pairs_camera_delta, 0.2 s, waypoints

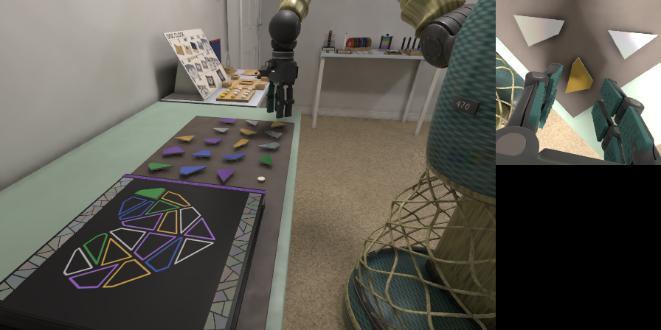R 100 -179 842, -1 87 49, -41 -45 79, 49. Camera 1110, 0 -87 -50

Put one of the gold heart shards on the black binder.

position x=+3 y=-2 z=+5 rotation rx=+0.5 ry=-0.2 rz=-0.4
